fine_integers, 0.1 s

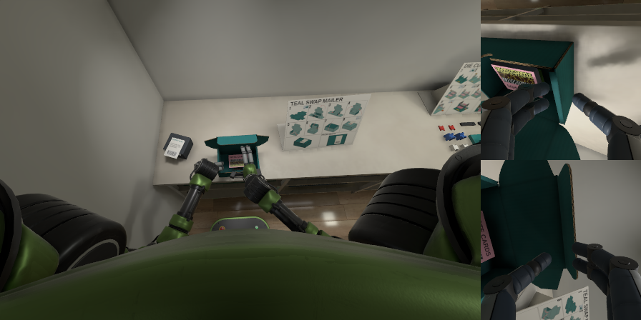R 445 -44 222, 97 12 -19, 19 0 98, 26, tips 0 -21 146, 12 22 147, -12 22 147. L 439 102 86, 39 -35 -85, 16 94 -31, 30, tips 0 24 145, 12 -23 146, -12 -23 146. Base. Camera 90 -3 978, 39 -2 -92, -6 -100 0
44494,-4423,22207,13018,14339,12115,2641,0,-2120,14552,1151,2250,14683,-1152,2213,14674,43893,10198,8553,1244,26658,-4794,2954,0,2376,14524,1151,-2312,14620,-1152,-2264,14648,0,0,0

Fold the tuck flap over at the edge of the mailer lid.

40925,-7913,22468,13118,14403,12068,2452,0,-2133,14549,1151,1950,14683,-1151,2026,14681,43393,11081,11254,111,26467,-5886,2944,0,2354,14533,1151,-2369,14646,-1152,-2349,14690,12,-2,0
